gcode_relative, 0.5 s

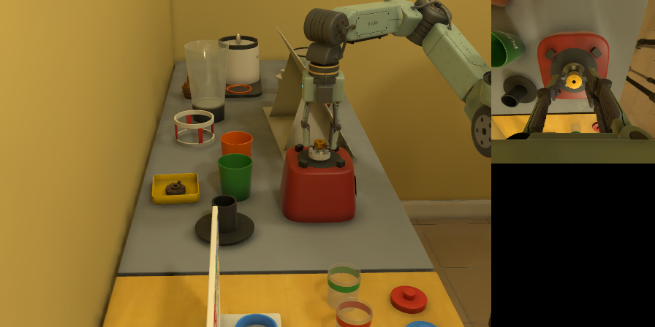R 608 -12 169, 0 0 -100, -99 -16 0, 44. Base. Camera 563 1190 700, 15 -88 -45, -99 -17 0

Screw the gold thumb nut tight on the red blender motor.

G91 G1 X-5.4 Y0.0 Z42.4 A-0.4 B-1.8 C4.7 S84.4
